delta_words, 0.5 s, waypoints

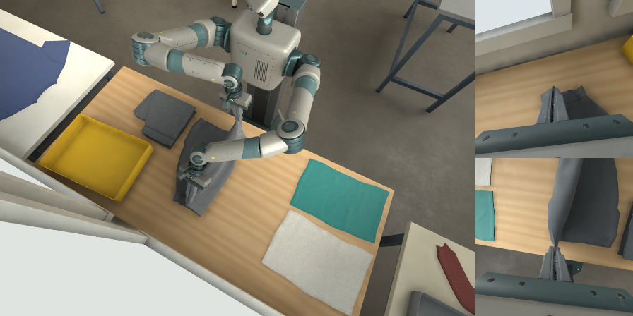R 21 955 596, 12 99 -7, -86 14 49, 4. L -194 1053 240, -26 84 -48, -84 6 54, 4. Base. Camera 1986, 1 92 38, 100 -1 0

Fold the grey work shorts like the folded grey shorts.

R left 15 down 8 away 8 tipnear 1 tipright 2 open 1 L left 6 down 3 away 3 tipnear 1 ccw 2 tipright 1 close 2 B500500500
